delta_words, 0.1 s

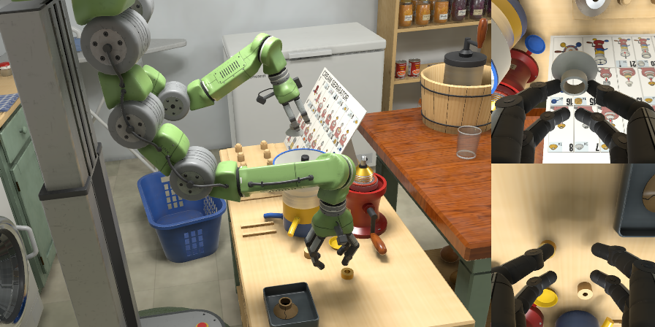R 154 777 976, 0 100 8, -99 1 -15, 42, tips 19 -29 147, 18 29 146, -18 29 146, -18 -29 146. L 127 598 1413, 37 93 4, -8 -1 100, 24, tips 18 21 147, 18 -19 147, -18 -11 145, -18 10 144. Base. Camera 856, -3 46 89, 100 7 0

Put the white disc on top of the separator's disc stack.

R right 20 down 6 away 19 tipnear 1 ccw 12t500500500i500500500m500500499r500500500 L right 26 up 8 near 28 cw 8 close 15t500497499i500505498m500496501r500504501 B500500500
